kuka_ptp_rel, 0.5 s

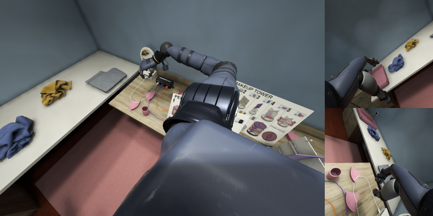R joints -17 70 19 93 98 -54 -56, 479 -507 269, 23 -7 -97, 75 65 13, 22, tips 15 28 125, 23 65 125, 6 66 125, -9 40 66, -21 39 59. L joints 21 73 -8 128 48 -59 40, 529 330 442, 42 -4 -91, -90 8 -42, 96, tips 15 12 123, 24 -105 124, 6 -106 125, -10 -40 66, -21 -39 60. Torso joints 833. Base. Head -59 56. Camera 87 -61 752, 29 -48 -83, -86 -51 0

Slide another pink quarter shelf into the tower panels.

R: PTP_REL {A1 10.68, A2 1.56, A3 -24.22, A4 -6.96, A5 -8.34, A6 13.71, A7 24.45}
R: GRIP(21.7)
L: PTP_REL {A1 -0.26, A2 0.13, A3 0.16, A4 0.06, A5 -0.01, A6 0.14, A7 0.09}
